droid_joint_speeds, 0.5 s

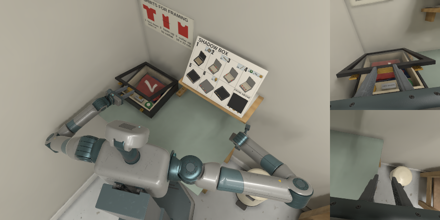R joints 94 93 -122 137 -132 67 -100, 392 -497 160, 31 -15 -94, -42 -91 1, 42. L joints 8 55 -21 125 35 -41 23, 619 283 228, 81 -39 -44, -44 -90 0, 50. Torso joints 825. Base. Camera -207 -286 1565, 46 19 -87, 23 -97 -9

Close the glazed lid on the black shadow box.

[0.00, 0.00, 0.00, 0.00, 0.00, 0.00, 0.00, 0.67, -0.09, -0.02, 0.02, -0.03, -0.06, 0.10, -0.02, 0.64, 0.000, 0.000, 0.000, 0.000]
